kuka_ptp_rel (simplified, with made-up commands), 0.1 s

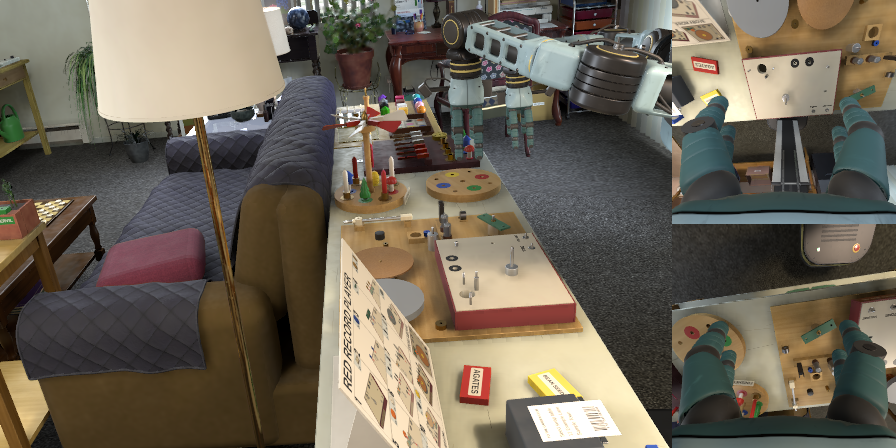R joints 15 83 -11 121 -91 99 124, 369 -369 245, -6 3 -100, 3 100 2, 112, tips 19 -66 131, 19 66 131, -19 66 131, -19 -66 131. L joints 105 13 -88 65 -79 100 -36, 535 41 369, 0 0 -100, 0 -100 0, 112, tips 19 66 131, 19 -66 131, -19 -66 131, -19 66 131. Torso joints 754. Base. Camera 618 1272 772, 14 -90 -42, -99 -11 -10

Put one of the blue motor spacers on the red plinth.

R: PTP_REL {A1 1.91, A2 -3.52, A3 -2.91, A4 0.49, A5 -3.23, A6 0.81, A7 0.16}
